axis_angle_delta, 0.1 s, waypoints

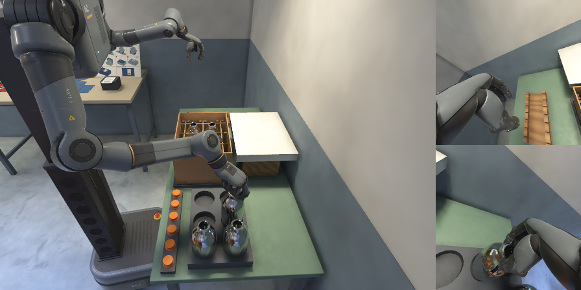R 510 -330 201, -1 0 -100, 78 -63 0, 31, tips 17 22 123, 25 69 125, 6 70 124, -13 41 58. L 479 400 452, 1 0 -100, -90 -43 -1, 44, tips 17 -16 124, 26 -77 124, 6 -77 125, -13 -40 66. Base. Camera 332 -850 832, 17 77 -61, 98 -21 1

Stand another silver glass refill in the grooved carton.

right position: -0.1 0.4 2.4; rotation: -0.39 -0.69 -0.62 0.3; gripper: 1.6; thumb: 0.2 2.2 -0.6; index: -0.1 -1.2 -0.3; middle: 0.0 -1.1 -0.4; ring: 0.0 0.0 0.0
left position: -0.1 0.0 0.0; rotation: -0.68 0.10 -0.73 0.3; gripper: 4.5; thumb: 0.0 0.0 0.0; index: 0.0 0.0 0.0; middle: 0.0 -0.1 0.0; ring: 0.0 0.0 0.0
base: 0.0 0.0 0.1
